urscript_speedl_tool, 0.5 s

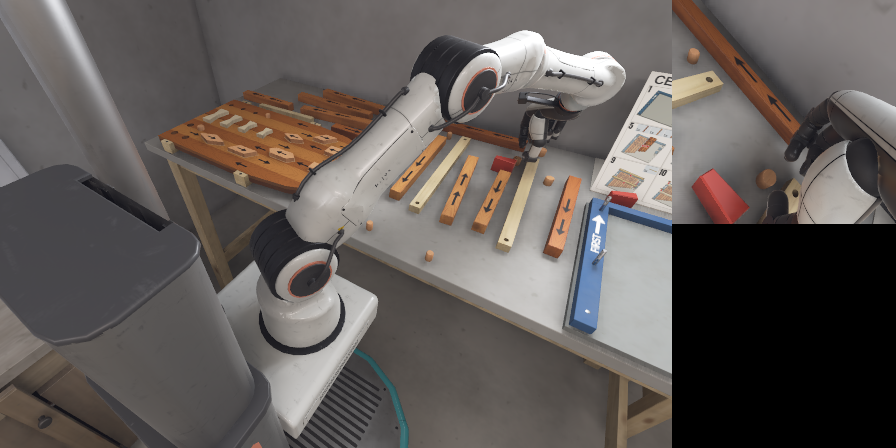R 535 508 829, 1 100 1, 24 -1 97, 23, tips 24 35 155, 24 98 157, 9 62 105, -14 57 93, -30 56 84. Base. Camera 1409, -1 69 73, 100 1 0

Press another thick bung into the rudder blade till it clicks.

speedl(in_tool([0.005, 0.002, 0.002, 0.00, 0.00, 0.00]), a=5)
rq_move(211)
set_thumb([0.000, 0.000, 0.000])
set_index([0.000, 0.000, 0.000])
set_middle([0.000, 0.000, 0.000])
set_ring([0.000, 0.000, 0.000])
set_little([0.000, 0.000, 0.000])
set_base([0.000, 0.000, 0.000])
